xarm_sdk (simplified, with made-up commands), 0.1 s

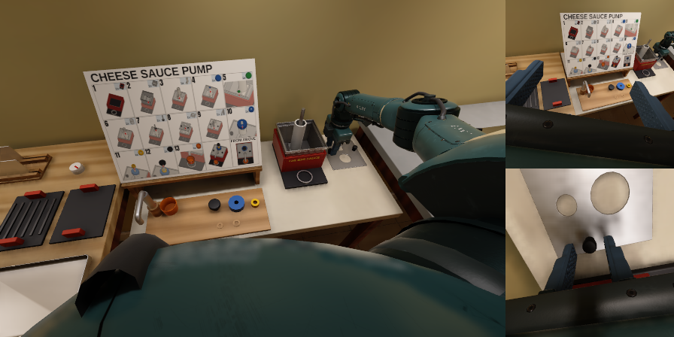R 492 -544 31, -1 -4 -100, -96 28 0, 36. L 292 295 532, 72 -56 -40, -63 -78 -6, 110. Base. Head -25 52. Camera 97 -32 642, 56 -26 -79, -42 -91 0
right.set_servo_cartesian([492.4, -544.1, 31.4, -179.9, -2.4, -106.2])
right.set_gripper_position(275)
left.set_servo_cartesian([291.6, 295.1, 532.1, -172.0, -65.9, -46.3])
left.set_gripper_position(850)
base.move(0.0, 0.0, 0.0)
head.move(-25.1, 52.0)

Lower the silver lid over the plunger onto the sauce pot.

right.set_servo_cartesian([492.4, -544.1, 15.4, -179.9, -2.5, -106.0])
left.set_servo_cartesian([291.5, 295.1, 532.1, -172.0, -65.9, -46.4])
